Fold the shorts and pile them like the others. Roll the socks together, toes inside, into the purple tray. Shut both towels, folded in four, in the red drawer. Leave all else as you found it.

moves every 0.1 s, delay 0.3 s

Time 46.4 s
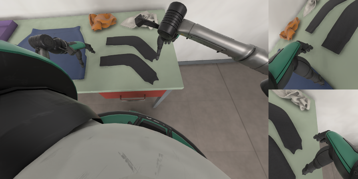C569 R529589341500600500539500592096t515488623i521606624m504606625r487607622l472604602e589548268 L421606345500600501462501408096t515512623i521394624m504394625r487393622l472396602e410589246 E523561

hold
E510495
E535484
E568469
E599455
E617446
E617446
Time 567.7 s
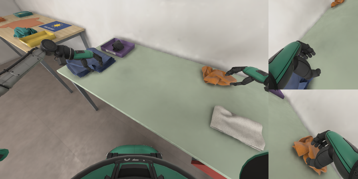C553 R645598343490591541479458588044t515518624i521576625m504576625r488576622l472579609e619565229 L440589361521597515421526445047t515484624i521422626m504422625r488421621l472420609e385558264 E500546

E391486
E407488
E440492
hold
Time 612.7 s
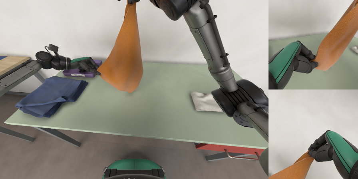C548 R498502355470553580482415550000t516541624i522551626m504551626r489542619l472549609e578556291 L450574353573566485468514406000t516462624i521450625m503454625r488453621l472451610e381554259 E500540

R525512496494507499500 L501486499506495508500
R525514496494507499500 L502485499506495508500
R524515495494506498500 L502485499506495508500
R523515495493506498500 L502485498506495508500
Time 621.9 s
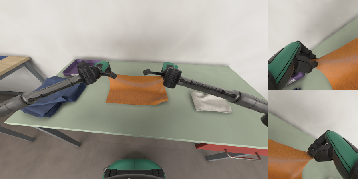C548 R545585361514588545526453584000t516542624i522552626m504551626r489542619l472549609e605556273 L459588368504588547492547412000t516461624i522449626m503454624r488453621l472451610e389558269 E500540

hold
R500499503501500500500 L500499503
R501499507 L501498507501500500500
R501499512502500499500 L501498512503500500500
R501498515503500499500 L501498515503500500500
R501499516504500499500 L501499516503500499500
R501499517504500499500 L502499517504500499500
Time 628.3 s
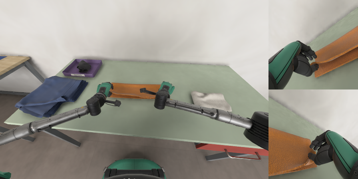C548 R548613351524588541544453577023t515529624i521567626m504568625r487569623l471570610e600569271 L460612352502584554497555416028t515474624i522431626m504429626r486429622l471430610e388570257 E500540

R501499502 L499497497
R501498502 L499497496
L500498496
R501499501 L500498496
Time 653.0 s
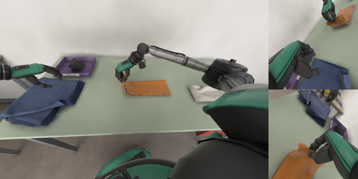C550 R487597354496600499400496493004t514535624i522554627m506555626r487550623l472549609e583549314 L402585331521595523437531429042t515482624i521425625m504424625r487425622l472422609e381552222 E474543

R518485502500500504500
R518486502499500504500i497471486m499485492
R519487502499500504500
R520489502499500504500
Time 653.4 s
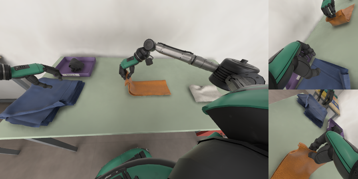C550 R493592354491600500401491493004t514535624i522554627m506555626r487550623l472549609e588548311 L402585331521595523437531429042t515482624i521425625m504424625r487425622l472422609e381552222 E474543

R520489502499500504500m499484492
R521489502499499504500
R522490502500499504500t508545474
R522491502500500503500t508546474i497470485
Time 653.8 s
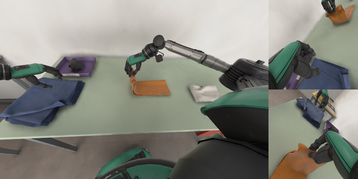C550 R501587355485599499401485493004t514535624i521554627m506555626r487550623l472549609e594545307 L402585331521595523437531429042t515482624i521425625m504424625r487425622l472422609e381552222 E474543

R522492502499500503500
R523494502499499504500
R523497502499499504500
R522500502500500504500
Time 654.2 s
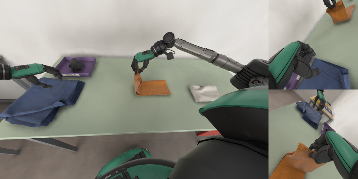C550 R509582356480598499402480492004t513535624i521555627m501554626r487549623l472549609e600543303 L402585331521595523437531429042t515482624i521425625m504424625r487425622l472422609e381552222 E474543

R522503502500500504500
R523505502499500505500
R523507502499500505500
R522509502499500504500
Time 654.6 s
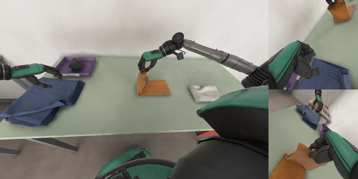C550 R519582357474597498404474492004t513536624i522555627m501554626r487550623l472549609e605540298 L402585331521595523437531429042t515482624i521425625m504424625r487425622l472422609e381552222 E474543

R522510502499500504500
R521511502499500505500
R521512502500500505500
R520512502500500504500
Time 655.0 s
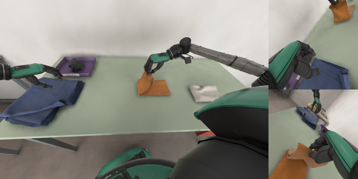C550 R527584357469595497405469492004t513536624i522555627m501554626r487550623l472549609e608538294 L402585331521595523437531429042t515482624i521425625m504424625r487425622l472422609e381552222 E474543

R519512502499500504500
R518514502499499504500
R518515502500499503500
R517517502500499503500
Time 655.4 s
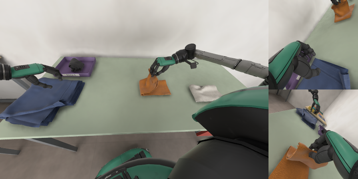C550 R536590358462592497408462492003t513536624i522555627m501554627r487550623l472549609e610537292 L402585331521595523437531429042t515482624i521425625m504424625r487425622l472422609e381552222 E474543

R516517502499499504500
R515518501499500504500
R515517502500500503500
R514518502500500503500
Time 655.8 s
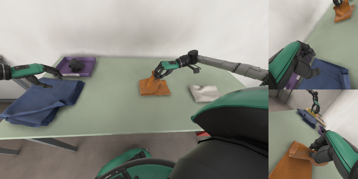C550 R544596359457590496410457491003t514536624i522555627m501554627r487550623l472549609e610539292 L402585331521595523437531429042t515482624i521425625m504424625r487425622l472422609e381552222 E474543

R513518502
R512518501500500502500
R510515501
R507512501499500501500e495504506
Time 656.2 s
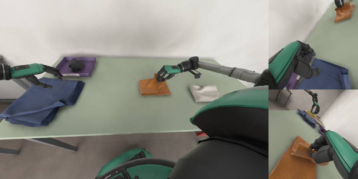C550 R549603360453588495412453491003t514537624i522555627m501555627r487550623l472549609e609542293 L402585331521595523437531429042t515482624i521425625m504424625r487425622l472422609e381552222 E474543

R504508500e497502503
R502504501e498502502
hold
R501500500
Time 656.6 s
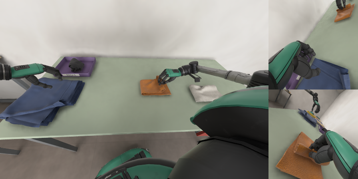C550 R553610360451587494414450491003t513537624i522555627m501555627r487550623l472549609e607545295 L402585331521595523437531429042t515482624i521425625m504424625r487425622l472422609e381552222 E474543

hold
hold
R497499499
R494499498
R492499497
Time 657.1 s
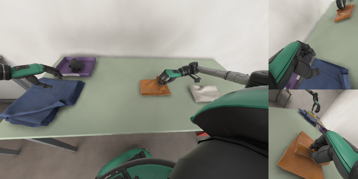C550 R554611360451587494414451491003t513537624i522555627m501555627r487550623l472549609e606546295 L402585331521595523437531429042t515482624i521425625m504424625r487425622l472422609e381552222 E474543

R493499497
R495499499500500501500
R498499500
hold
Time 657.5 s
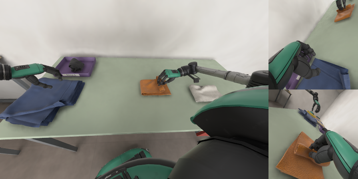C550 R552611360451587494413451491003t513537624i522555627m501555627r487550623l472549609e607545295 L402585331521595523437531429042t515482624i521425625m504424625r487425622l472422609e381552222 E474543

hold
R500499500t507540479i497473488m504487493r500500499l499503500
R500498500t504518492i499492496m503500497r499512501l498510501
R500497500t502490500i499514499m501517499r500521501l498522501
R500497500t501478501i499520499m502517499r500525499l500523500
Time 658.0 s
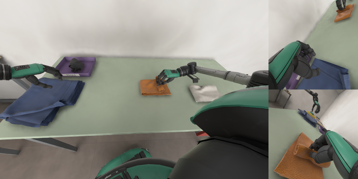C550 R550610359450587494414450491003t514537624i522555627m501555627r487550623l472549609e607545295 L402585331521595523437531429042t515482624i521425625m504424625r487425622l472422609e381552222 E474543

R501497500t501475501i499521498m502517499r501518498
Rt500485500i500512498r501508498l501510499
R501498500t500496499i500503499m500504499l501506499
R501497500t500501500
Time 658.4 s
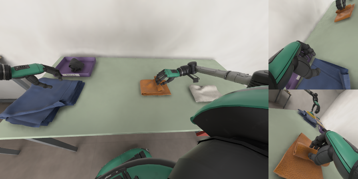C550 R550610360450587494414450491024t515529624i521567626m503569626r486570624l470569610e607545295 L402585331521595523437531429042t515482624i521425625m504424625r487425622l472422609e381552222 E474543

R501497500
R502498500
R502498500
R502498500
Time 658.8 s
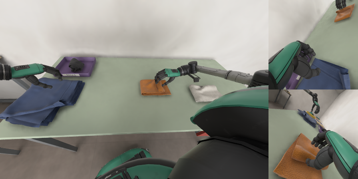C550 R551609360450587494414450491048t515515624i521579625m504578625r487578622l472579609e607544294 L402585331521595523437531429042t515482624i521425625m504424625r487425622l472422609e381552222 E474543

R502498499
R503498500
R503498500
R502498500
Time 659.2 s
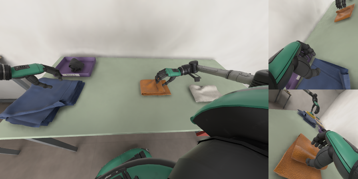C550 R552608360450587494414450491047t515515625i521578625m504578625r487578622l472580609e607544294 L402585331521595523437531429042t515482624i521425625m504424625r487425622l472422609e381552222 E474543

hold
R501499500
hold
hold
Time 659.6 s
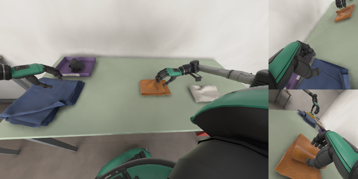C550 R553607360450587494414450491047t515515625i521578625m504578625r487578622l472580609e608544294 L402585331521595523437531429042t515482624i521425625m504424625r487425622l472422609e381552222 E474543

R499498501501500497500t500497500i500503500m500503500r500503500l500503500
R497497503501500493500t500492500i500508500m500509500r500509500l500509500
R496495506501500490500t500492500i500508500
R495494507501500487500
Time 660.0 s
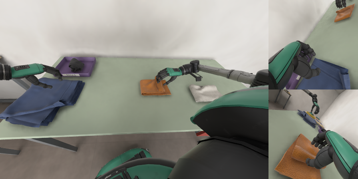C550 R553607360451587494414450491047t515515625i521578625m504578625r487578622l472580609e608544294 L402585331521595523437531429042t515482624i521425625m504424625r487425622l472422609e381552222 E474543

R494494507502500485500
R494495507502500485500
R495497506502500485500
R495498504502500485500
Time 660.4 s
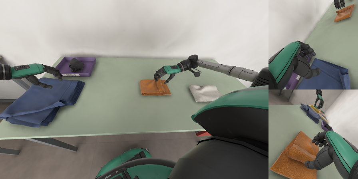C550 R552605362465594496407465490064t515507625i521586625m504586625r487587622l472589609e608542294 L402585331521595523437531429042t515482624i521425625m504424625r487425622l472422609e381552222 E474543

R495499502502500484500
R495500501502500484500
R495503500502499484500
R495506499502499485500
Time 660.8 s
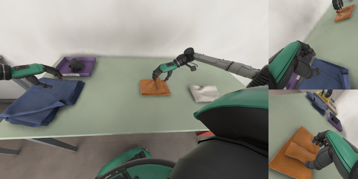C550 R550605364484599498402484490064t515507625i521586625m504586625r487587622l472589609e607541295 L402585331521595523437531429042t515482624i521425625m504424625r487425622l472422609e381552222 E474543

R495507499502500485500
R497507499502500485500
R500505499502500488500
R504502500501500492500
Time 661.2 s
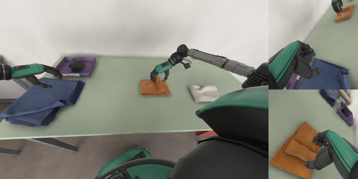C550 R549607365509600501401509489064t515507625i521586625m504586625r487587622l472589609e605541297 L402585331521595523437531429042t515482624i521425625m504424625r487425622l472422609e381552222 E474543

R510500501501500495500
R515500501
R516500501
R516499502
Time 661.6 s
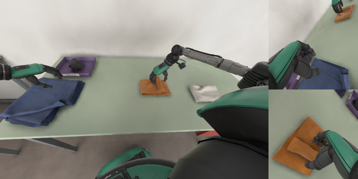C550 R550608365525597502404525490064t515507625i521586625m504586625r487587622l472589609e604542299 L402585331521595523437531429042t515482624i521425625m504424625r487425622l472422609e381552222 E474543

R515499502
R515499502
R514499501
R514498501
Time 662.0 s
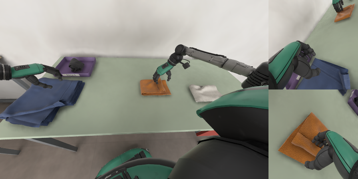C550 R557608366526597503404526490064t515507625i521586625m504586625r487587622l472589609e605541298 L402585331521595523437531429042t515482624i521425625m504424625r487425622l472422609e381552222 E474543

R515499502
R515499502
R515499501
R515499501
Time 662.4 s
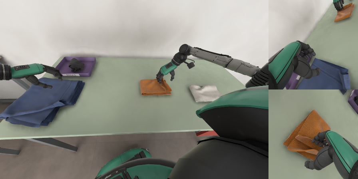C550 R563608366526597503404526490064t515507625i521586625m504586625r487587622l472589609e606540296 L402585331521595523437531429042t515482624i521425625m504424625r487425622l472422609e381552222 E474543

R515498502
R514498502
R514496502500500502500
R514494501499500503500
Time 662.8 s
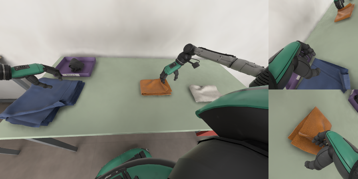C550 R569607367526597503404526490064t515507625i521586625m504586625r487587622l472589609e608539295 L402585331521595523437531429042t515482624i521425625m504424625r487425622l472422609e381552222 E474543

R514492501499500503500
R513492501500500503500
R511491501500500504500
R509489501499500505500
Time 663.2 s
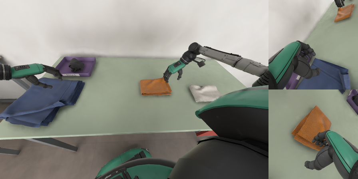C550 R574606367523597503403523490064t515507625i521586625m504586625r487587622l472589609e608538294 L402585331521595523437531429042t515482624i521425625m504424625r487425622l472422609e381552222 E474543

R508488501499500505500
R508487501499500505500
R507487501500500504500
R505488501500500504500
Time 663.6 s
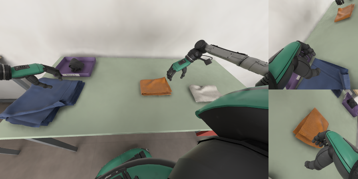C550 R579602368517599502402517489064t515507625i521586625m504586625r487587622l472589609e609537293 L402585331521595523437531429042t515482624i521425625m504424625r487425622l472422609e381552222 E474543

R503490500499500503500
R501492500499500502500
R500496500500500501500
hold
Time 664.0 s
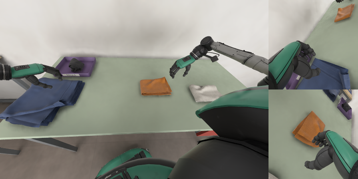C550 R582597368510599501401510489064t515507625i521586625m504586625r487587622l472589609e610536292 L402585331521595523437531429042t515482624i521425625m504424625r487425622l472422609e381552222 E474543

hold
hold
B500499494
B499497484
B498494471
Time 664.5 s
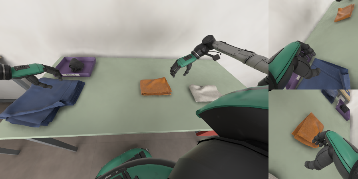C550 R582595368509600501401509489064t515507625i521586625m504586625r487587622l472589609e610536292 L402585331521595523437531429042t515482624i521425625m504424625r487425622l472422609e381552222 E474543

R502500500 B497492460
B497491449
B496489439
B495488431
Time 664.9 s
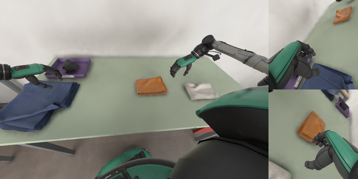C550 R582595368509600501401509489064t515507625i521586625m504586625r487587622l472589609e610536292 L402585331521595523437531429042t515482624i521425625m504424625r487425622l472422609e382552222 E474543

B495487426
B495486422
B494485419
B494485419
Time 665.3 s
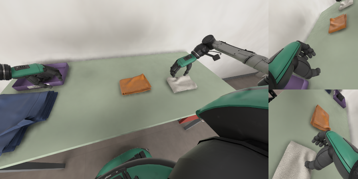C550 R582595368509600501401509489064t515507625i521586625m504586625r487587622l472589609e610536292 L402585331521595523437531429042t515482624i521425625m504424625r487425622l472422609e382552222 E474543

B495486422
B495487426
B495488432
B496489439
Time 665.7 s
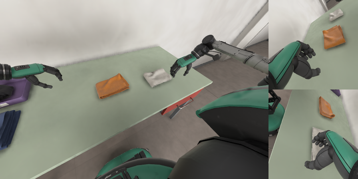C550 R582595368509600501401509489064t515507625i521586625m504586625r487587622l472589609e606536295 L402585331521595523437531429042t515482624i521425625m504424625r487425622l472422609e380552218 E474543

B497491449
B497492459
B498494471
B499497483
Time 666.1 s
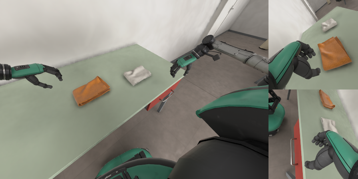C550 R582595368509600501401509489064t515507625i521586625m504586625r487587622l472589609e607536294 L402585331521595523437531429042t515482624i521425625m504424625r487425622l472422609e381552220 E474543

B500499492
B501498490
B503496479
B505494465
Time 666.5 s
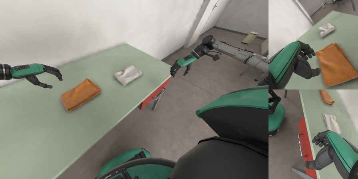C550 R582595368509600501401509489064t515507625i521586625m504586625r487587622l472589609e609536292 L402585331521595523436531429042t515482624i521425625m504424625r487425622l472422609e381552222 E474543

B507492454
B508490444
B509488435
B510486427
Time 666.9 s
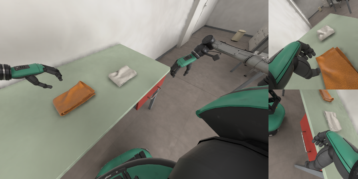C550 R582595368509600501401509489064t515507625i521586625m504586625r487587622l472589609e608536294 L402585331521595523437531429042t515482624i521425625m504424625r487425622l472422609e381552220 E474543

B511486422
B511485420
B511485420
B510485422
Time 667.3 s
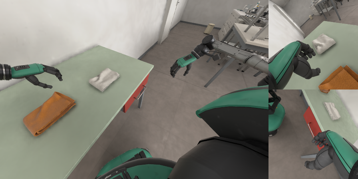C550 R582595368509600501401509489064t515507625i521586625m504586625r487587622l472589609e607536295 L402585331521595523437531429042t515482624i521425625m504424625r487425622l472422609e381552218 E474543

B510487427
B509488433
B508489441
B507491451
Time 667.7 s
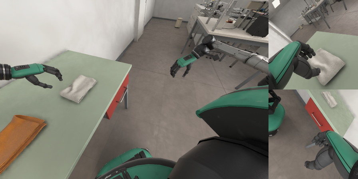C550 R582595368509600501401509489064t515507625i521586625m504586625r487587622l472589609e607536294 L402585331521595523437531429042t515482624i521425625m504424625r487425622l472422609e381552218 E474543

B506494463
B504496475
B501497488
hold
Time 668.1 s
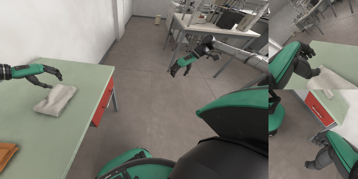C550 R582595368509600501401509489064t515507625i521586625m504586625r487587622l472589609e608536293 L402585331521595523437531429042t515482624i521425625m504424625r487425622l472422609e381552220 E474543

hold
hold
hold
hold
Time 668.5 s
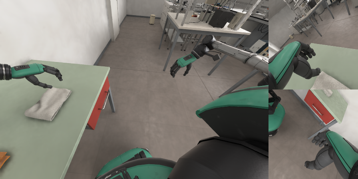C550 R582595368509600501401509489064t515507625i521586625m504586625r487587622l472589609e610536292 L402585331521595523437531429042t515482624i521425625m504424625r487425622l472422609e381552222 E474543

hold
hold
E506502
E527509
E559519
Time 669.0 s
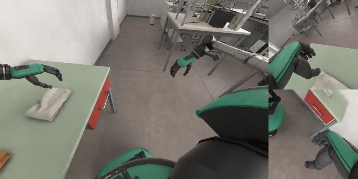C550 R582595368509600501401509489064t515507625i521586625m504586625r487587622l472589609e610536292 L402585331521595523437531429042t515482624i521425625m504424625r487425622l472422609e381552222 E474543

E590530
E608536
E606535
E584528
